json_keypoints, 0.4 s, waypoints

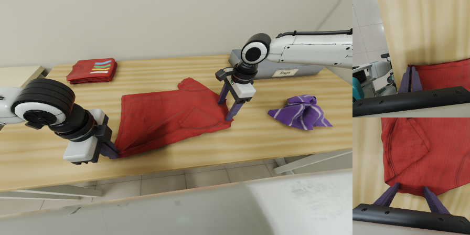R 453 -262 15, 0 0 -100, 100 1 0, 85. L 305 187 22, 0 -1 -100, 100 0 0, 5. Base. Head -7 54. Camera 142 -9 429, 58 -7 -81, -12 -99 0
{"right": {"points": [452.1, -262.1, 134.9, 400.1, -262.8, 14.7, 504.9, -261.3, 15.0]}, "left": {"points": [304.8, 187.5, 141.5, 317.2, 186.8, 21.6, 292.4, 186.8, 21.5]}, "base": [0.0, 0.0, 0.000], "head": [-0.120, 0.949]}

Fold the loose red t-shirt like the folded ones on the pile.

{"right": {"points": [450.0, -257.7, 153.9, 397.6, -258.8, 33.9, 502.5, -257.1, 34.0]}, "left": {"points": [304.9, 187.3, 141.4, 318.1, 186.8, 21.4, 291.6, 186.8, 21.4]}, "base": [-0.1, 0.0, 0.000], "head": [-0.117, 0.948]}
